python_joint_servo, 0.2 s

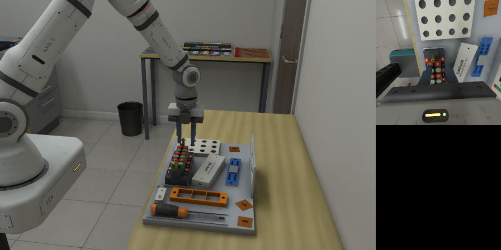R joints -38 35 108 0 36 127, 461 316 923, 0 0 -100, 100 3 0, 33. Torso joints 548. Base. Camera 613 -664 1440, -13 90 -42, 99 15 0
arm.servo_j([-0.668, 0.619, 1.890, -0.004, 0.637, 2.216])
arm.gripper.move(0.033)
torso.move(0.548)
base.move(0.000, 0.000, 0.000)

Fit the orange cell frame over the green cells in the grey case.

arm.servo_j([-0.636, 0.581, 1.905, -0.006, 0.659, 2.051])
arm.gripper.move(0.062)
